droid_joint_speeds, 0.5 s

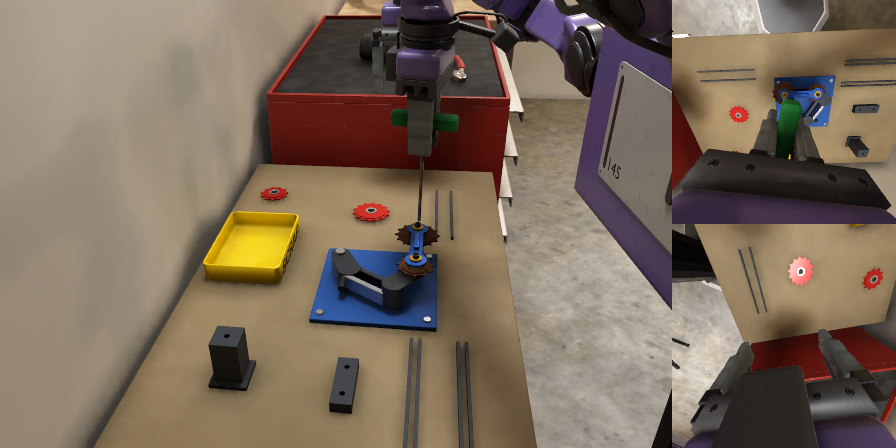R joints 171 93 39 130 -9 -151 26, 333 -350 195, 0 0 -100, 98 -18 0, 94. L joints 136 -4 74 89 -15 -92 84, 352 -123 195, 0 0 -100, 39 92 0, 21. Torso joints 691. Base. Camera 479 593 506, -2 -86 -51, -100 4 -3

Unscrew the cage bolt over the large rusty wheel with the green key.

[0.00, 0.00, 0.00, 0.00, 0.01, 0.00, 0.00, 0.00, -0.50, 0.06, 0.44, 0.00, -0.31, -0.50, -1.64, 1.00, -0.002, 0.000, 0.000, 0.000]
